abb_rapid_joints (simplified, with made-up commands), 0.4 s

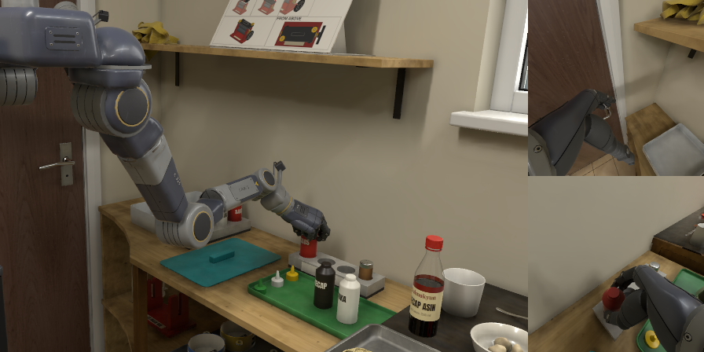R joints -5 37 -10 53 -31 -53 100, 707 -170 99, 51 25 -82, 47 -88 2, 39, tips 15 18 124, 24 71 126, 5 72 126, -10 43 56, -22 42 51. L joints 89 98 -61 111 64 -98 107, 437 458 462, 47 -7 -88, -14 -99 0, 96, tips 15 12 123, 21 -106 124, 4 -106 125, -13 -107 122, -28 -104 102. Torso joints 713. Base. Camera -383 -975 602, 72 65 -25, 68 -73 5
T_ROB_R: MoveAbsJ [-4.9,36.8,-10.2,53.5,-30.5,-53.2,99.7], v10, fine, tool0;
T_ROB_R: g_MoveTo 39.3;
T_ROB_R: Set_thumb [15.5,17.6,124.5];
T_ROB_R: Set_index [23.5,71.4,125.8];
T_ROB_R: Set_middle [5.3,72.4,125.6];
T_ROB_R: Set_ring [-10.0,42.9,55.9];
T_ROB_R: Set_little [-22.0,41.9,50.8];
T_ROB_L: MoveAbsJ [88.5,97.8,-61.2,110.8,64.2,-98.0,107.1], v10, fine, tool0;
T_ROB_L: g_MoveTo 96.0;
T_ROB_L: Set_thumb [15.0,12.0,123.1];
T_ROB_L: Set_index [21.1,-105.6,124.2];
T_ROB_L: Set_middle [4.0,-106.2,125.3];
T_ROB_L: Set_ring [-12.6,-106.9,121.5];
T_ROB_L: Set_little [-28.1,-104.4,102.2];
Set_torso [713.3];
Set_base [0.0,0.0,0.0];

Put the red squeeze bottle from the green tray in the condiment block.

T_ROB_R: MoveAbsJ [-5.0,36.6,-10.3,51.3,-31.6,-51.3,101.4], v40, fine, tool0;
T_ROB_R: g_MoveTo 24.5;
T_ROB_R: Set_thumb [16.0,32.3,122.2];
T_ROB_R: Set_index [22.8,64.0,124.2];
T_ROB_R: Set_middle [5.3,65.1,123.6];
T_ROB_R: Set_ring [-10.1,43.2,55.8];
T_ROB_R: Set_little [-21.6,41.9,50.7];
Set_base [-0.1,-0.1,0.0];
